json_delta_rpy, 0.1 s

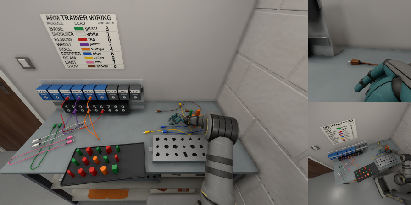R 583 42 38, -5 79 -61, 100 7 0, 13, tips 13 21 104, 13 58 105, 6 36 63. Base. Camera 25 158 667, 77 -1 -63, -1 -100 0

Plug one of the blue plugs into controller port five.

{"arm": {"position": {"x": -3.3, "y": 7.1, "z": -2.2}, "rotation": {"roll": 0.0, "pitch": 0.0, "yaw": -0.2}}}
